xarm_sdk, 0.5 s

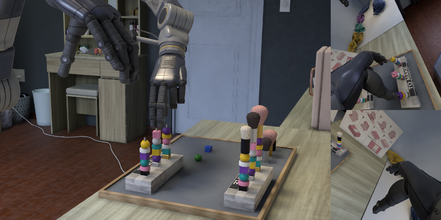R 460 -245 1098, 0 0 -100, 100 0 0, 96, tips 15 -12 123, 21 106 124, 4 106 125, -13 107 122, -28 104 102. L 426 85 952, 0 0 -100, -24 97 0, 88, tips 15 6 124, 24 -97 126, 6 -98 125, -10 -40 66, -21 -39 60. Base. Camera 822 -856 1198, -37 90 -22, 92 38 1
right.set_servo_cartesian([460.0, -244.6, 1097.8, -179.9, 0.1, 90.0])
right.set_gripper_position(850)
right.move_thumb(14.9, -12.0, 123.1)
right.move_index(21.1, 105.6, 124.2)
right.move_middle(3.9, 106.3, 125.3)
right.move_ring(-12.5, 106.7, 121.6)
right.move_little(-28.2, 104.3, 102.2)
left.set_servo_cartesian([425.6, 85.2, 952.3, 179.9, -0.1, -166.1])
left.set_gripper_position(780)
left.move_thumb(14.9, 5.6, 124.2)
left.move_index(23.8, -96.6, 125.7)
left.move_middle(6.4, -98.3, 125.3)
left.move_ring(-9.7, -40.3, 65.8)
left.move_little(-21.5, -39.2, 59.5)
base.move(0.0, 0.0, 0.0)

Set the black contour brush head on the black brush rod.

right.set_servo_cartesian([459.8, -243.9, 1098.0, -179.9, 0.1, 90.0])
left.set_servo_cartesian([483.9, 171.6, 945.7, 180.0, 0.2, -149.9])
left.set_gripper_position(401)
left.move_thumb(14.9, -17.8, 124.4)
left.move_index(23.8, -75.2, 125.6)
left.move_middle(6.4, -75.0, 125.4)
left.move_ring(-9.7, -40.4, 66.0)
left.move_little(-21.0, -39.1, 59.7)
base.move(-0.1, 0.0, 0.0)
